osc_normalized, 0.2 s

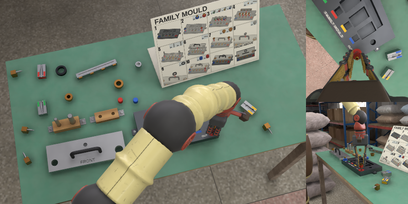R 194 -619 73, -1 0 -100, 64 -77 0, 23. Base. Camera -99 -149 1433, 33 -23 -91, -56 -83 1

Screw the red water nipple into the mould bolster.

[-0.001, -0.002, -0.062, -0.007, -0.010, 0.001, 0.78, 0.000, 0.000, 0.000]
